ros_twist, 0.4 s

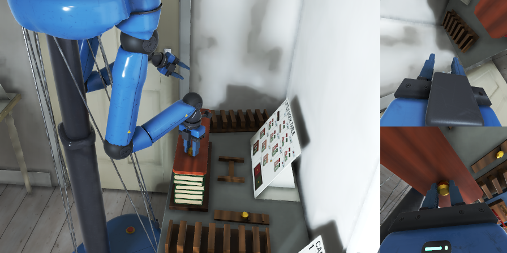R 285 -167 233, 0 0 -100, 48 -88 0, 29. L 429 228 368, 81 0 -58, -58 0 -81, 43. Base. Camera -271 -1291 1209, 36 74 -57, 90 -43 2

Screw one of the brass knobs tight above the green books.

right_twist: {linear: {x: 0.000, y: 0.000, z: 0.000}, angular: {x: 0.00, y: 0.00, z: 0.00}}
right_gripper: {position: 0.044}
left_twist: {linear: {x: 0.000, y: 0.000, z: 0.000}, angular: {x: 0.00, y: 0.00, z: 0.00}}
left_gripper: {position: 0.043}
cmd_vel: {linear: {x: 0.000, y: 0.000}, angular: {z: 0.000}}
